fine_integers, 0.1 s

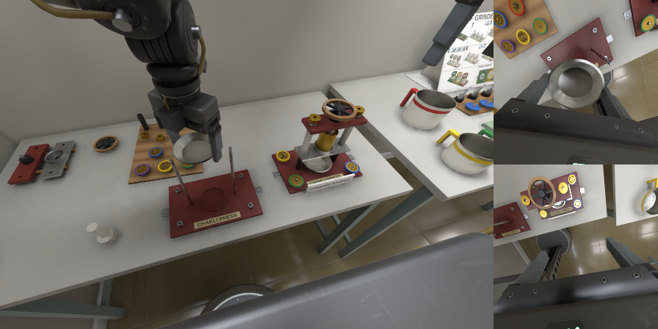R 357 -429 409, 0 0 -100, 0 -100 0, 110. L 429 13 239, -1 1 -100, -65 -76 0, 95. Base. Camera 124 -20 536, 61 -15 -78, -24 -97 0
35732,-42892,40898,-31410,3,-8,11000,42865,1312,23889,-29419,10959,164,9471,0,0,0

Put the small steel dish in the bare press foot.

35764,-42773,40928,-31414,4,-1,11000,42891,567,18577,-29505,10699,31,8881,-21,0,1
